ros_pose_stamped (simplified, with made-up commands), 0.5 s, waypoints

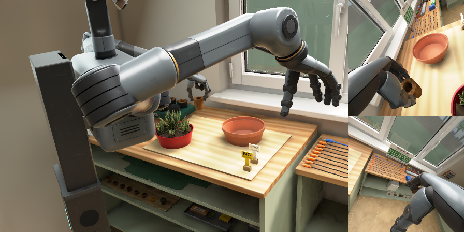R 382 -449 1204, 0 0 -100, 100 0 0, 96, tips 17 -13 122, 29 106 123, 6 107 125, -18 107 121. L 528 331 965, 0 1 -100, -90 44 1, 41, tips 17 -13 124, 26 -72 125, 6 -71 125, -13 -42 56. Base. Camera -189 -998 1520, 37 84 -39, 89 -44 -10
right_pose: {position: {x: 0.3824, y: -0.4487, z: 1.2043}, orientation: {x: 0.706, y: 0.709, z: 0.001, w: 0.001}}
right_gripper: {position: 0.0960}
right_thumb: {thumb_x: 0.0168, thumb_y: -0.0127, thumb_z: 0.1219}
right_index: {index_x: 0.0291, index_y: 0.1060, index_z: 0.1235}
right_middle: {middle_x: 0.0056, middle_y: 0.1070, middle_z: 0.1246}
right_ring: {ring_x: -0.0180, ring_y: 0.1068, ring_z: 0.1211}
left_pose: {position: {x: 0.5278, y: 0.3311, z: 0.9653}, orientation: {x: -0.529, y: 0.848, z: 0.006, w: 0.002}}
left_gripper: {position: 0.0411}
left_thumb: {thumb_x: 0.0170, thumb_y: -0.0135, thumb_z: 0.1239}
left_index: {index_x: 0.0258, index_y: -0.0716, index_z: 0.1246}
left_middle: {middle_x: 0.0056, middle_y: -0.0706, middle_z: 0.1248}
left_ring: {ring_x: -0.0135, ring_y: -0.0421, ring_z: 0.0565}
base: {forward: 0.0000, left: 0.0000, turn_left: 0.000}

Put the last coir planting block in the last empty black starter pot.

right_pose: {position: {x: 0.3826, y: -0.4488, z: 1.2043}, orientation: {x: 0.706, y: 0.709, z: 0.001, w: 0.001}}
right_index: {index_x: 0.0291, index_y: 0.1059, index_z: 0.1235}
left_pose: {position: {x: 0.4951, y: 0.5328, z: 0.9413}, orientation: {x: -0.537, y: 0.844, z: 0.000, w: -0.004}}
left_gripper: {position: 0.0270}
left_thumb: {thumb_x: 0.0177, thumb_y: -0.0249, thumb_z: 0.1229}
left_index: {index_x: 0.0258, index_y: -0.0670, index_z: 0.1237}
left_middle: {middle_x: 0.0056, middle_y: -0.0639, middle_z: 0.1227}
left_ring: {ring_x: -0.0133, ring_y: -0.0413, ring_z: 0.0570}
